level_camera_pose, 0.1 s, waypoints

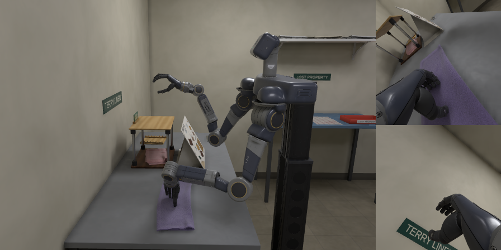R -174 177 1616, -92 38 -7, -37 -93 -3, 52, tips 15 13 125, 21 80 126, 4 80 125, -13 81 122, -28 83 109. L -59 688 1243, 0 100 3, 2 3 -100, 57, tips 15 -11 124, 21 -83 125, 4 -83 125, -13 -83 122, -28 -85 109. Base. Camera 1508, 0 24 97, 100 0 0
R457544654408538493463407497052t500500500i500500500m500500500r500500500l500500500 L485672561500600503502503400057t500500500i500500500m500500500r500500500l500500500 B500500500

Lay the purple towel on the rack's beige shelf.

R456544654408538493462407497052 L485672561500600504502504400058t500501499r500501500l500502500
